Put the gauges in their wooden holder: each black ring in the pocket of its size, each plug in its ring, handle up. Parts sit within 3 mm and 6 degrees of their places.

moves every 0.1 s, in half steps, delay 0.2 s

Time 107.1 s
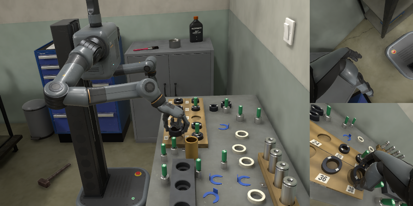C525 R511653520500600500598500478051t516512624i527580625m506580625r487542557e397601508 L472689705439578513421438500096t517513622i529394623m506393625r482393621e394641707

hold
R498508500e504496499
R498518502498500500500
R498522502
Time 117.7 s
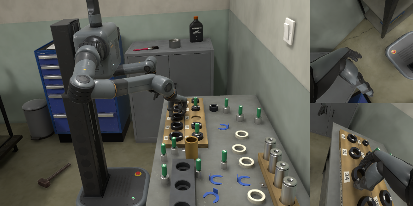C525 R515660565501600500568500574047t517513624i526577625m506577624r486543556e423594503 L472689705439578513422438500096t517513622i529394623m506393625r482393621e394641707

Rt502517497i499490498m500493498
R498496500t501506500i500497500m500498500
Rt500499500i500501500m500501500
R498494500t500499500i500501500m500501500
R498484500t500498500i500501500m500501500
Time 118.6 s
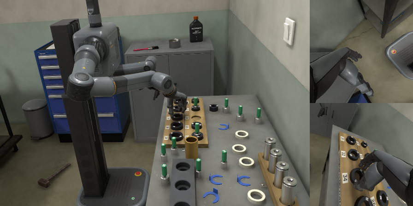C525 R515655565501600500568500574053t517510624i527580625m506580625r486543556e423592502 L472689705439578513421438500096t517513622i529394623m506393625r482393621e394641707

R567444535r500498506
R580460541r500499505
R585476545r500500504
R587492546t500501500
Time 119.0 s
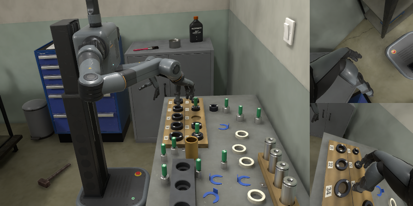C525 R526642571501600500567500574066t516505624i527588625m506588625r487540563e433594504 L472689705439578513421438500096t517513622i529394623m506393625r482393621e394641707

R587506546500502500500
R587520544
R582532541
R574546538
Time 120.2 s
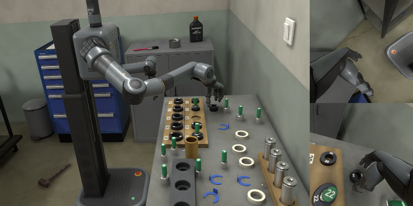C525 R563658590500600500568500573066t517506624i527588625m506588625r487540567e470611529 L472689705439578513421438500096t517513622i529394623m506393625r482393621e394641707

R500510500i500499500m500497500
R500518498t500503500i500497500m500495500
R500522498m500495500
R500520500i500497500m500495500
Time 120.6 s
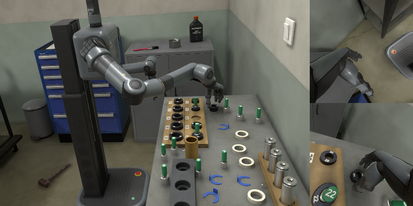C525 R563659590500600500568500573065t517506624i527587625m506586625r487540567e469612529 L472689705439578513421438500096t517513622i529394623m506393625r482393621e394641707

R500514500t500503500i500497500m500495500
R500508500i500496500m500495500
R500504500t500503500m500495500
Rt500503500i500496500m500495500
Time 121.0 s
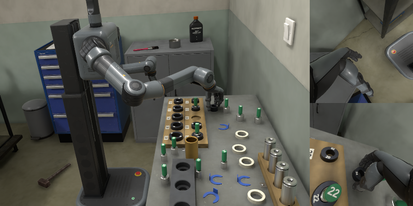C525 R563663590500600500568500573056t517509624i527584625m506580625r487540567e469613530 L472689705439578513421438500096t517513622i529394623m506393625r482393621e394641707

Rt500504500i500495500m500495500
Ri500495500m500494500
Rt500504500i499494500m500494500
Rt500505500i499494500m500494500
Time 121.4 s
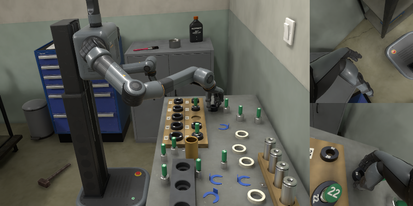C525 R563664590500600500568500573047t517513624i526578625m506574625r487540567e469614530 L472689705439578513421438500096t517513622i529394623m506393625r482393621e394641707

Rt500500499i499493500m500499500
Ri499493499
Ri499493499m500500499
R500496500t500506500i500497499m500496499
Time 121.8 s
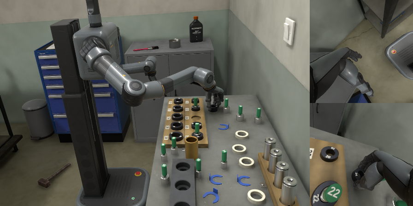C525 R563663590500600500568500573041t517514624i526571625m506571625r487540567e469614530 L472689705439578513421438500096t517513622i529394623m506393625r482393621e394641707

R498484498500502500500t501515499i500496499m500493498r500500498
R493468493500504500500t501516498i500496499r500500497
R474454473500516498500t501516498i499493499m500493498
R455450452500526500500t501517497i499492498m500492497r500500497
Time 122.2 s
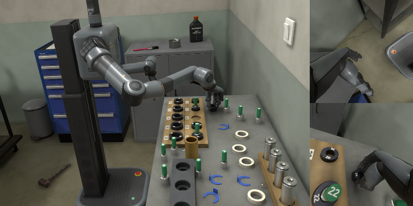C525 R563662590500600500569500572038t517515624i526569625m506569625r487541566e469613530 L472689705439578513422438500096t517513622i529394623m506393625r482393621e394641707

R439460436500534500500t501519497i499490498m500490497r500500497e431482437
R434470432502536500500t502521496i499489497m500489496e421480440
R434482432500538500500t502522496r500500497
R441490436500536500500
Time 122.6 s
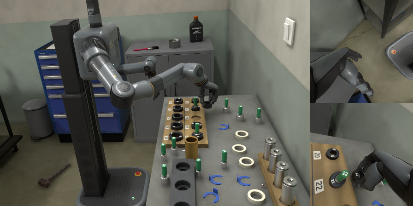C525 R553653579501600500582499557037t516516623i526569625m506569625r487541562e459611520 L472689705439578513422438500096t517513622i529394623m506393625r482393621e394641707

R448500447500530500500r500501497
R457504455500524500500
R472508470500516502500
R484510484500510502500r500501498
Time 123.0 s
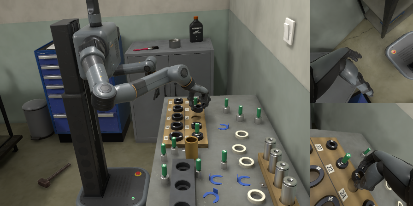C525 R540651566502600500594499535037t516516623i526569625m506569625r487541559e442607510 L472689705439578513422438500096t517513622i529394623m506393625r482393621e394640707

R493508495
hold
R500498500498500500500
R500498498
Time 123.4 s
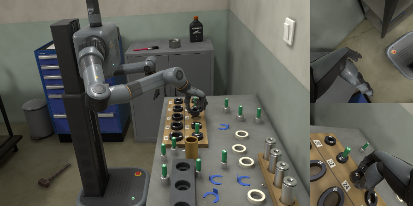C525 R537653563501600500596499529037t516516623i526569625m506569625r486542557e436607508 L472689705439578513422438500096t517513622i529394623m506393625r482393621e394640707

hold
R502506500498500500500
R504512501496500501500
R506512501
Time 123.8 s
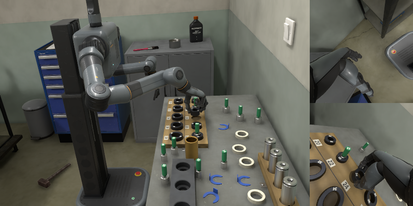C525 R537653563501600499596499529037t516516623i526569625m506569625r486542556e436606508 L472689705439578513421438500096t517513622i529394623m506393625r482393621e394640707

R504510501498500500500
R502512502
R500514500
R498514500
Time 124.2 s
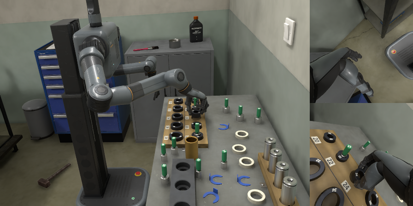C525 R538656563500600497596500529037t516516623i526569625m506569625r486542556e437608509 L472689705439578513421438500096t517513622i529394623m506393625r482393621e394640707

R498512500
R500510500
R500510500
hold
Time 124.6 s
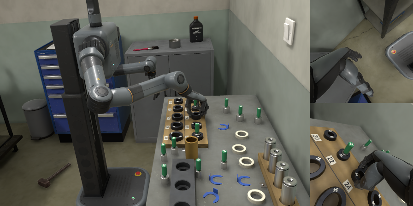C525 R538659563500600497596500529037t516516623i526569625m506569625r486542556e437610510 L472689705439578513421438500096t517513622i529394623m506393625r482393621e394640707

R498500500
hold
hold
Rt502517497i499492498m500492497
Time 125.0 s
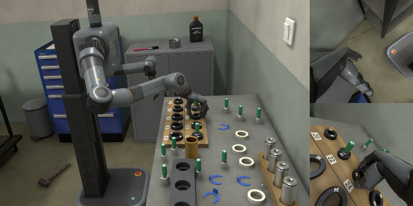C525 R538660563501600497596500529037t516516623i526569625m506569625r486542556e437610510 L472689705439578513421438500096t517513622i529394623m506393625r482393621e394640707

R500498500t501506499i500497499m500497499
Rt500499500i500501500m500501500
R500496500t500499500i500501500m500501500
R500484500t500498500i500502500m500502500
R502468500t500498500i500502500m500502500
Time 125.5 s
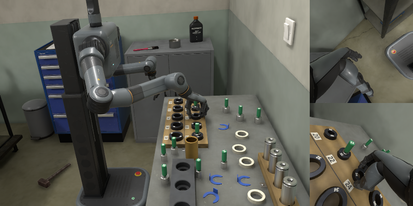C525 R538660563500600497596500529040t517514623i526570625m506570625r486542556e437610510 L472689705439578513421438500096t517513622i529394623m506393625r482393621e394640707

R517452508t500495500i501507500m500507500r500499502
R535444517t500494500i501511500m500511500r500499505
R561448530t500498500r500499505
R578458538t500501500r500499506
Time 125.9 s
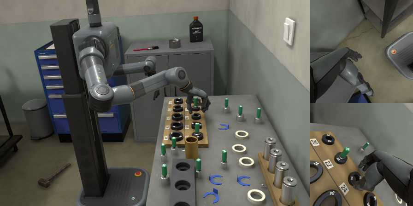C525 R541652564501600497596500529048t517510624i526575625m506575625r487542557e439608510 L472689705439578513421438500096t517513622i529394623m506393625r482393621e394640707

R587470542502500500500r500499505
R591480544t500502500r500499504
R589488542
R582494537r500500501
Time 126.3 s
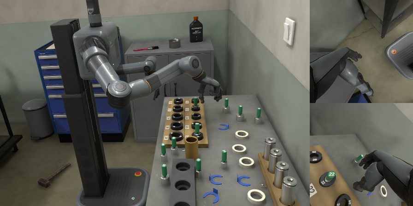C525 R558644572500600498596500529056t517510623i527582625m506583625r487540565e456609517 L472689705439578513421438500096t517513622i529394623m506393625r482393621e394640707

R569502533r500500501
R554506525502500498500
R534510515
R519512507
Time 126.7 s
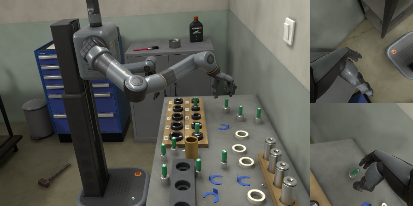C525 R574643580500600499596501529055t517511623i527582625m506583625r487540566e471609529 L472689706439578513421438500096t517513622i529394623m506393625r482393621e394640707

hold
hold
hold
R500516500t500505500i500495500m500495500
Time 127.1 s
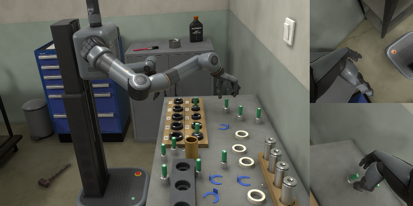C525 R578645582500600499596500529055t517511623i527582625m506583625r487540567e475609534 L472689705439578513421438500096t517513622i529394623m506393625r482393621e394640707

R498530500
R498536500t500505500i500495500m500495500
R500532500t500504500i500495500m500494500
R500524500t500504500i500495500m500494500
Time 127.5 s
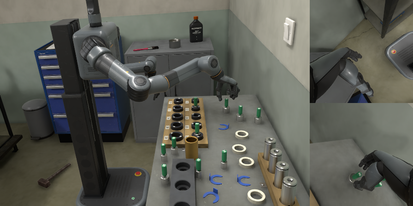C525 R578649582501600499596500529047t517515624i526578625m506579625r487540567e474610534 L472689705439578513421438500096t517513622i529394623m506393625r482393621e394640707

R498514500t500504500i500495500m500494500
R498506500t500504500i500495500m500494500
Rt500504500i500495500m500494500
Rt500504500i500495500m500494500
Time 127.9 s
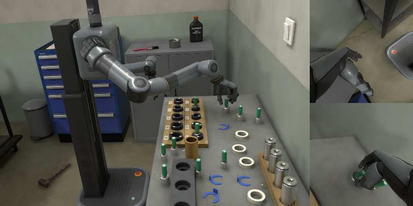C525 R578654582501600499596500529036t517519624i526572625m506572625r487540567e473612534 L472689705439578513421438500096t517513622i529394623m506393625r482393621e394640707

Rt500504500i500495500m500494500
Rt500504500i500495500m500494500
Rt500505500i500495500m500494500
R500500500t500505500i499495500m500494500
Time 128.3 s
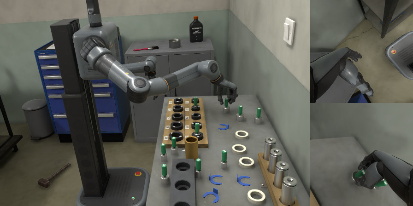C525 R578654582501600499596500529025t517524624i525566625m506564625r487540567e473612535 L472689705439578513421438500096t517513622i529394623m506393625r482393621e394640707

Rt500505500i499495500m500494500
Rt500505500i499494500m500499499
Rt500505500i499494500
Rt500500499
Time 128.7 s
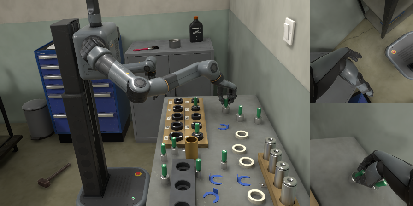C525 R578654582501600499596500529014t517529624i525560625m506558625r487540567e473612535 L472689705439578513421438500096t517513622i529394623m506393625r482393621e394640707

Rt501510497i500495498m500493498r500500499
Rt502518494i499492496m500489496r500500497
Rt502514497i500495498m500493498
Rt502515496i500494498m500494498r500500497
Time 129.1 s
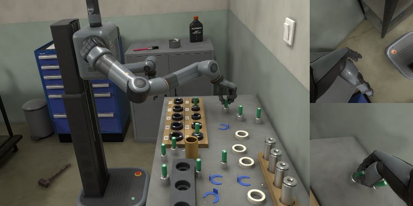C525 R578654582501600499596500529011t516530623i524557625m506556624r487540566e473612535 L472689705439578513421438500096t517513622i529394623m506393625r482393621e394640707

R500496500t502518495i499492497m500493497r500500497
R498486498t502519494i499491496m500491496r500500497e503488492
R491470493500498500500t502520493i499489496m500490495r500500497
R467458478500494500500t502522493i499488496m500488495r500500497
